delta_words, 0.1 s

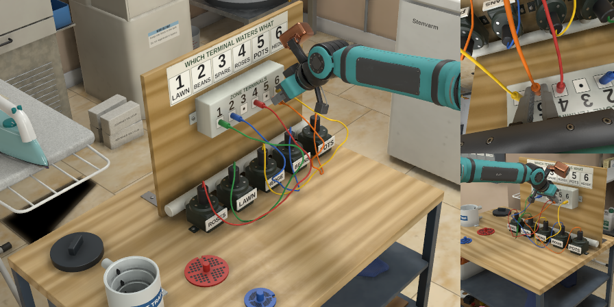R 79 910 1608, -51 70 50, -70 0 -71, 13. Camera 1144, -3 55 83, 100 5 0

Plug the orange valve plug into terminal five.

R left 2 away 3 close 13
